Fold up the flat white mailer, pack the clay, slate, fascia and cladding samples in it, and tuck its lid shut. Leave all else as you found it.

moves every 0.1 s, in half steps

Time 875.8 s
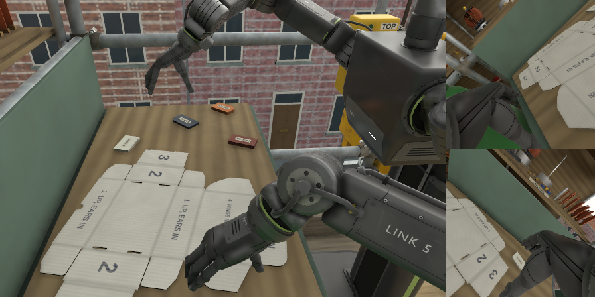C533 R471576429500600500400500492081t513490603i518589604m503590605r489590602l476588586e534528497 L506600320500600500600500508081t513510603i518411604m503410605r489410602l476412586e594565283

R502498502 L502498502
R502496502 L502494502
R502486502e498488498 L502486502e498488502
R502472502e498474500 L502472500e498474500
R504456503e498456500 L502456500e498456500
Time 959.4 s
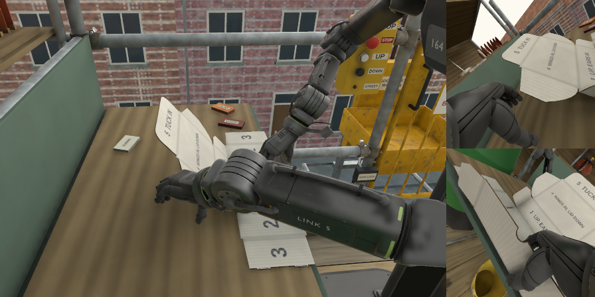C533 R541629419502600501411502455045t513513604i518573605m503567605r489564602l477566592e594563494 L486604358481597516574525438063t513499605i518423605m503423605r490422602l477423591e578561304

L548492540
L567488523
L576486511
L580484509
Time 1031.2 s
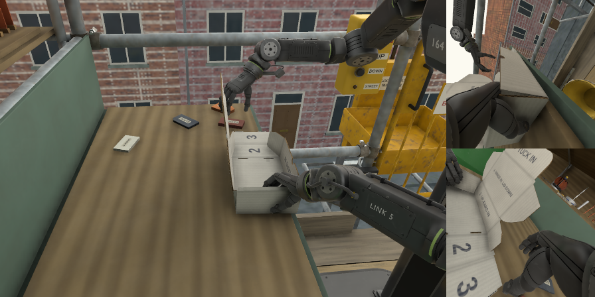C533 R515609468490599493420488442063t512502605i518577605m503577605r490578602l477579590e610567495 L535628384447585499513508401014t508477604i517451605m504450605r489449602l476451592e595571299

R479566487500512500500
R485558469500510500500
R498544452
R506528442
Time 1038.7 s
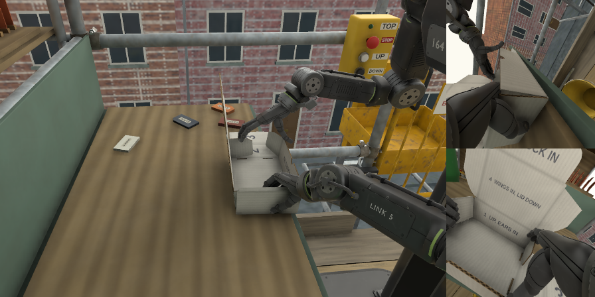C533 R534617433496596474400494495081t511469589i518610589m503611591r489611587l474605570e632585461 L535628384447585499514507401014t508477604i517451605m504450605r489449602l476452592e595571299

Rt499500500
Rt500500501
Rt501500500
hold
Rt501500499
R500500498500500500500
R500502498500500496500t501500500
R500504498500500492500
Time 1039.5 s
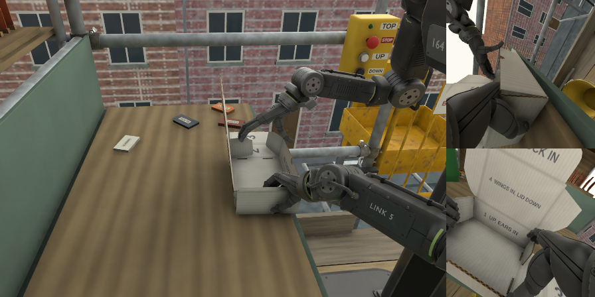C533 R534617433496596474400495495081t512469588i518610589m503611591r489611587l474605570e632585461 L535628384447585499514507401014t508477604i517451605m504450605r489449602l476452592e595571299

R500504500500500492500t501499500
hold
hold
Rt501500500
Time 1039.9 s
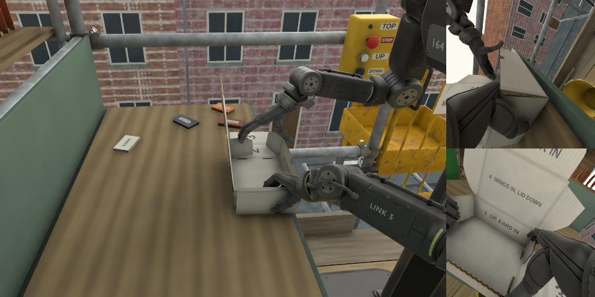C533 R534618433500597474400498495081t513469589i518610589m503611590r489611587l474605570e630585461 L535628384447585499514507401014t508477604i517451605m504450605r489449602l476452592e595571299

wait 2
R502502498500500496500 L502510498t503495499i500503499
R502504498500500494500 L502508498t500499500i500501500m500501500l500500501
R500504498500500492500t499500500m500500501 L500504498t500501500i500499500m500499500r500499500l500499500
R500504500500500492500 L500502498t500501500i500498500m500498500r500498500l500498500
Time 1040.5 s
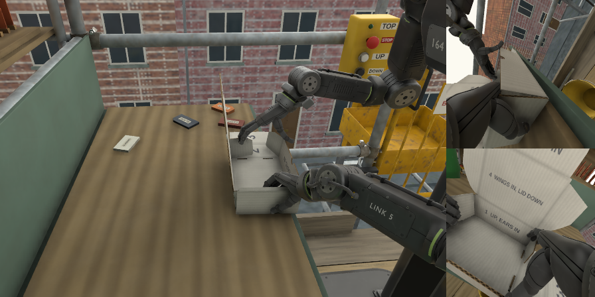C533 R535618433503597474400501495081t513469589i518610589m504611591r489611587l474605570e629585461 L535628384447585499513508401017t507479604i517450606m504449605r489449602l476451593e595571299

R500504500500500492500 L500500498t501502500i500498500m500497500r500497500l500498500
R500504500500500492500r501500501 Lt501502500i500498500m500497500r500497500l500497500
hold
Lt500501500i500500499
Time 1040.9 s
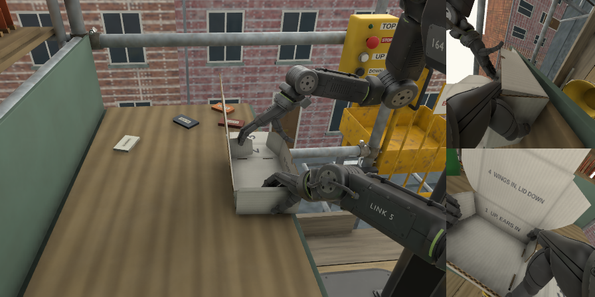C533 R534618433506597475400505495081t513469589i518610589m505611591r489612588l474605570e627586461 L535627384447585500513508401022t508481604i517446606m504446605r489446602l476448592e595571299

Rm498499500
Lt500499500
Lt500498500
hold
Rt500505505i499495505m498494505r501493505l502495506
R502502498500500498500t500510509i499489509m499489509r501487509l502490510 Li499502500
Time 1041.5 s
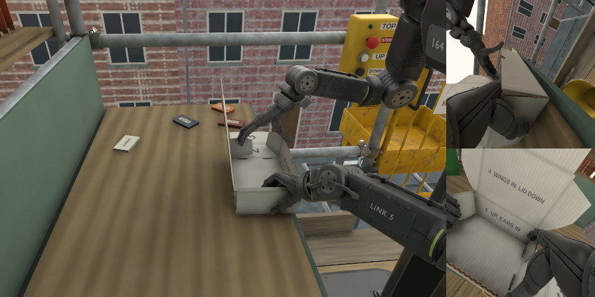C533 R534618433506597475400505495081t513470591i518608592m505609593r489610590l475602574e627586461 L535628384447585500513508401021t508479604i517446605m504445605r489446602l476447592e595571299

R502500498500500496500t500510508i500489508m499488509r501487509
Rt500503502i500501499m499501498r501495503l500499501 Lt500499500
Rt500501499i500503497m499504495 Li500503499
R502502500498500498500
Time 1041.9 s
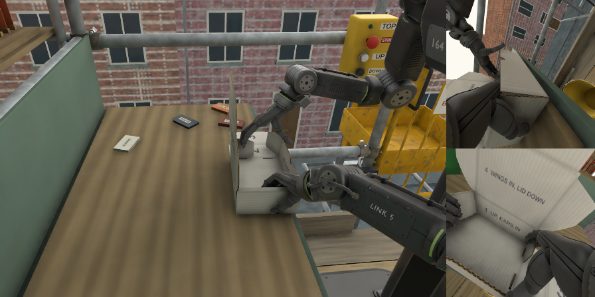C533 R535618433508597475400507495081t513474594i518604594m505604595r488604594l476599577e627586461 L535628384447585500513508401020t508479604i516447605m504445605r489446602l476447592e595571299

R502500500t500504502i500497502m498499501r501495503l500498502
R502498500500500498500
hold
hold
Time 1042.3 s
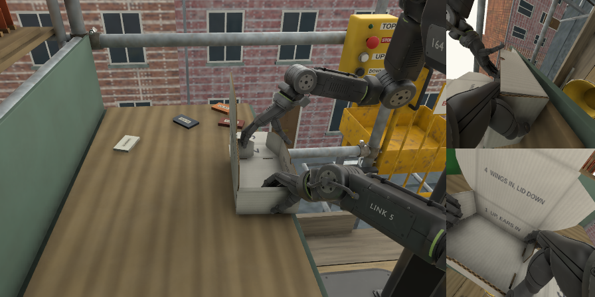C533 R535618433509596475400508495081t513477595i518601596m505603596r488601596l476596580e626586461 L535628384447585500513508401020t508479604i517447605m504445605r489446602l476447592e595571299

Rt500503502i500499501 Lt500498499
Rm498499501r502497502
Ri500499501l500499501
Rt499503502i500498501m498498502r502496503l500498502 Li501502500
Rt499504502i500497502m498497502r502495503l500497502
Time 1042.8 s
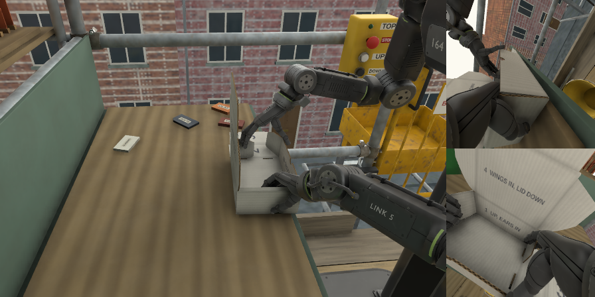C533 R535618433509596475400507495081t513480598i517599598m505602598r488600597l476595581e626586461 L535628384447585499513508401020t508479603i517447605m504445605r489446602l476447592e595571299

Ri500497502m498497502 Lt499499500
Rt500505502i500497502m498497502r502495502l500498501
Rt500506503i500496502m498497502r502495502l500499501 Li500503499
Rt500507503i500496502m498496502l500498501 Li499503499
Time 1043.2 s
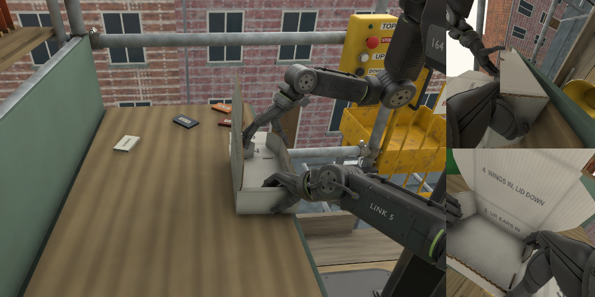C533 R535618433508596475400507495081t513484600i517595600m505599599r488598598l476592583e626586461 L535628384447585499513508401020t507479604i518447605m504445605r489446602l476447592e595571299

Rt500508503i500496502m498495502r501495502l500498502
Rt500508503i500496502m498495502r501495503
Rt500507502i500496501m498495502r502494503l500498502 Lt500498500
Rt500503501i500498501 Lt505499501i501502500l501504499
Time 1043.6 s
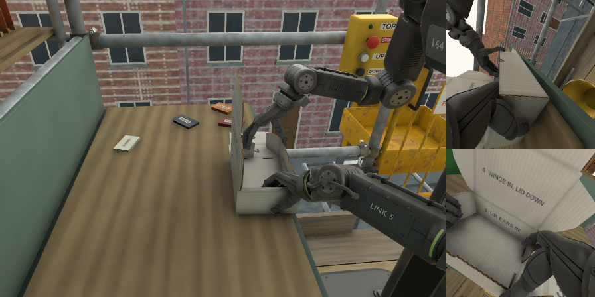C533 R535618433509596475400507495081t512489602i517590603m505596601r488595600l476590585e626586461 L535628384447585499513508401020t508479604i517448605m504445605r489446602l476448592e595571299

Rt501500500i500501500m498498502r502495502l501498501 L500502498500502500500t505500501i501500500m500504500r501504500l501507499
Rt500498499i500503499m498499501 L500500496500504500500
Ri500501500r502495502l500499501 L500498492498506500500m500504500r500504500l501500500
Ri500501500m498498501r502495501 L498498490m500505500r500504500
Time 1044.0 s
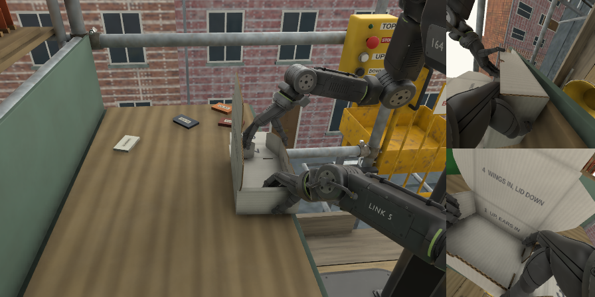C533 R535618433508596475400507495081t513487601i517592602m505596602r488593601l477588585e626586461 L534627384447585500512507401019t512480605i518448605m504448605r490449602l477452592e594570299

Rt500499500 L498496490500506500500t502489498i500504499m500502499r500504500l500501500
Rt500499500 L498496490500506500500t503476492i499511496m500505497r500503499
Rt500499500 Lt504466484i499517493m500508495r500505498l500502499
Rl500499500 Lt504467484i499515493m500508496r501506497
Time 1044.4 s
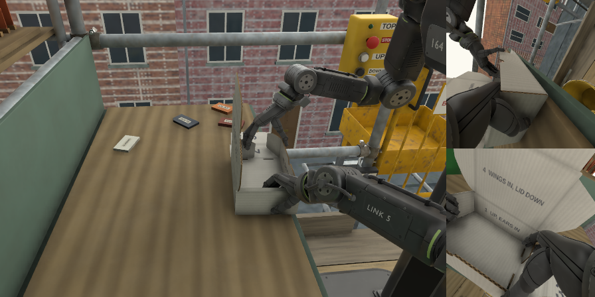C533 R535618433508597475400507495081t513485600i517592602m505594602r488592601l476587586e626586461 L534627382447585501509506401006t513472603i517454603m504453603r489452602l477452592e592568297

Lm500508497l501504499
Li500512495l500503499
Rt499500500
Lt504469484m501505498l500503499
hold
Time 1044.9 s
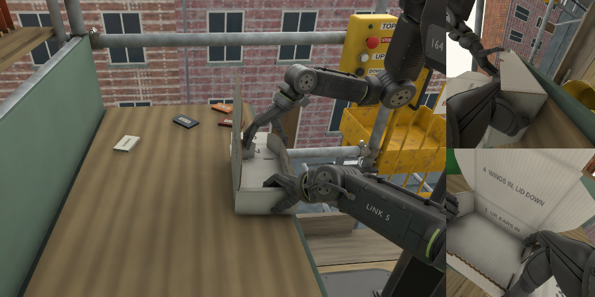C533 R535618433508597475400507495081t513484600i517592602m505594603r488591601l476587586e626586461 L534627382447585500509506401005t512472603i516455603m503454604r490453601l477452591e592568297

hold
L502502500t503472487i501510496r500503499
L502508500t502478491i501506497m500503499r500502499
L504514500t502482493i500504498m500501499
L504518500t501485495i499502499r500502500
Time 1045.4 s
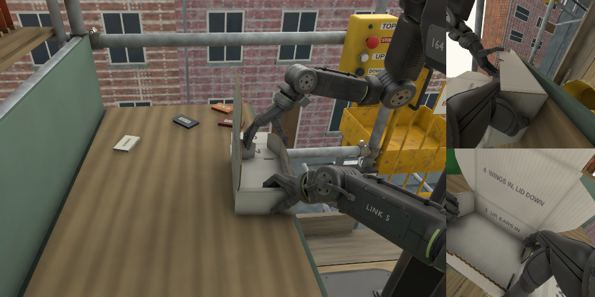C533 R535618433508597475400507495081t513484600i517592602m505594603r488591601l476587586e626586461 L534627382447585501509506401006t512473604i518455603m504454604r490453601l477452591e592568297

L504524500t501487496i500501500m499500500r500501500
L502528498t502488496m499499501
L502528498m499500500l501500500
Lt504488497l501500500
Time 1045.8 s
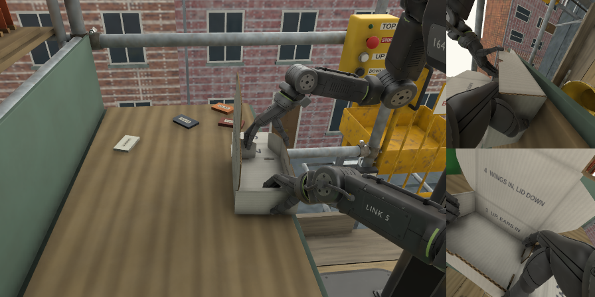C533 R535618433508597475400507495081t513484600i517592602m505594603r488591601l476587586e626586461 L534628383448586501509506401007t510474604i518456604m503453604r490453601l476453591e591568298

Lt504489498m501500500
hold
Lt504489497i499500500r500499500
hold
L498524496t504490497
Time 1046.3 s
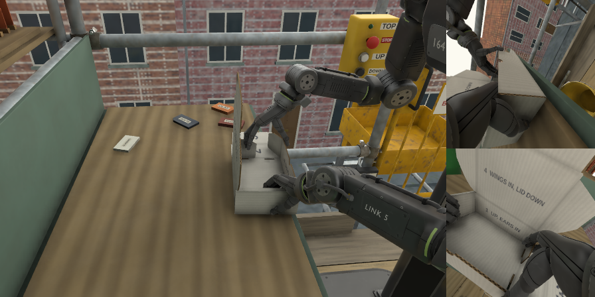C533 R535618433508597475400507495081t513484600i517592602m505594603r488591601l476587586e626586461 L534628383449586501509506401008t509475604i517455604m504453604r490452601l477453592e591568298

L498528496
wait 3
L500532496i501500500
L500534496
hold
hold
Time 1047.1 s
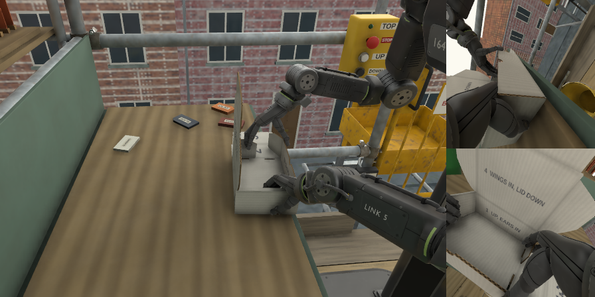C533 R535618433508597475400507495081t513484600i517592602m505594603r488591601l476587586e626586461 L535629383450587501509506401008t509475604i518455604m504453604r490452601l477453591e590567298

hold
L498528494t506482494i499503498m500502499
L498522494t507472489i499509496m500505498r500502499
L498516496t508469486i499510495m500505497l500501500
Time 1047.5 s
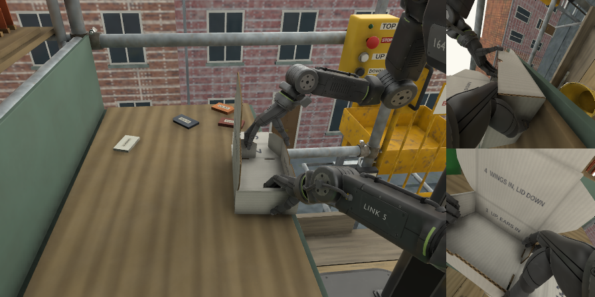C533 R535618433508596475400507495081t513484600i517592602m505594603r488590601l476587586e626586461 L535629383451587500509506401006t509474603i517457603m504455604r490453601l477453591e590567298

L498512496t508469486i500510496m500505498
hold
Ll500502500
hold
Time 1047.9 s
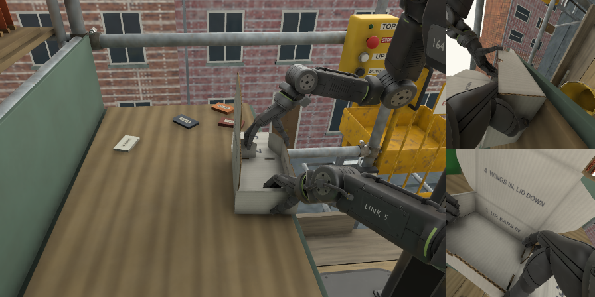C533 R535618433508597475400507495081t513484600i517592602m505593603r488590602l476587586e626586461 L534628383449586500509505401004t510473604i519458603m504455604r490453601l477453592e591568298

hold
L500518498l500503499
L500522498
L500526496
L500530496
hold
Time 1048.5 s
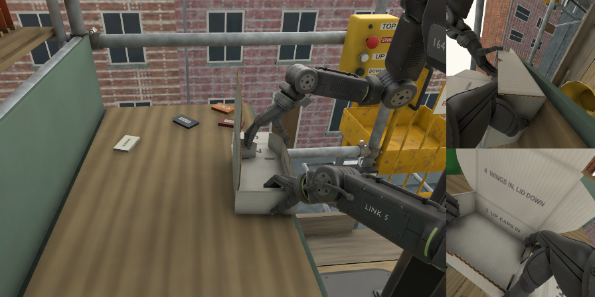C533 R535618433508596475400507495081t513484600i517592602m505593603r488590602l476587586e626586461 L534628383449586500509506401004t509473604i519458603m504456604r490453601l477454592e591568298

Lt507469485
L498530496
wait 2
L498532496
L498534496
L498536496
L498538496
hold
